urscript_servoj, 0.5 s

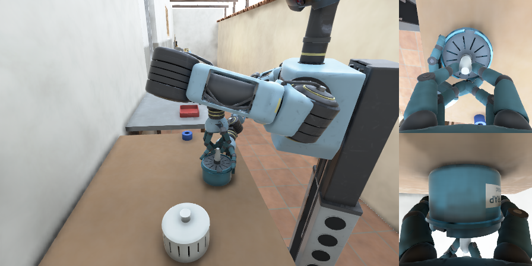R joints 65 53 -114 124 -19 2 -22, 303 27 58, 7 91 -40, -100 7 0, 111, tips 18 -64 131, 19 63 132, -19 65 131, -19 -67 129. L joints 108 21 -111 123 -81 68 128, 315 21 127, -3 -1 -100, 85 53 -3, 15, tips 19 16 130, 19 -16 131, -19 -5 127, -19 5 127. Torso joints 742. Base. Camera 134 656 525, 33 -83 -45, -93 -37 -1
servoj([1.1313, 0.9220, -1.9829, 2.1617, -0.3314, 0.0367, -0.3917]) # right
rq_move(2) # right
set_thumb([0.018, -0.064, 0.131]) # right
set_index([0.019, 0.063, 0.132]) # right
set_middle([-0.019, 0.065, 0.131]) # right
set_ring([-0.019, -0.067, 0.129]) # right
servoj([1.8865, 0.3683, -1.9378, 2.1386, -1.4166, 1.1949, 2.2427]) # left
rq_move(220) # left
set_thumb([0.019, 0.016, 0.130]) # left
set_index([0.019, -0.016, 0.131]) # left
set_middle([-0.019, -0.005, 0.127]) # left
set_ring([-0.019, 0.005, 0.127]) # left
set_torso([0.742])
set_base([0.000, 0.000, 0.0000])

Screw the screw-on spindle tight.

servoj([1.1378, 0.9194, -1.9892, 2.1615, -0.3314, 0.0327, -0.3907]) # right
rq_move(36) # right
set_thumb([0.019, -0.033, 0.136]) # right
set_index([0.019, 0.021, 0.135]) # right
set_middle([-0.020, 0.036, 0.136]) # right
set_ring([-0.020, -0.041, 0.135]) # right
servoj([1.8533, 0.3459, -1.8972, 2.1906, -1.4526, 1.2536, 1.1195]) # left
rq_move(253) # left
set_thumb([0.019, -0.004, 0.121]) # left
set_index([0.019, 0.014, 0.114]) # left
set_middle([-0.019, 0.013, 0.115]) # left
set_ring([-0.019, -0.013, 0.115]) # left
set_base([0.000, 0.000, 0.0002])
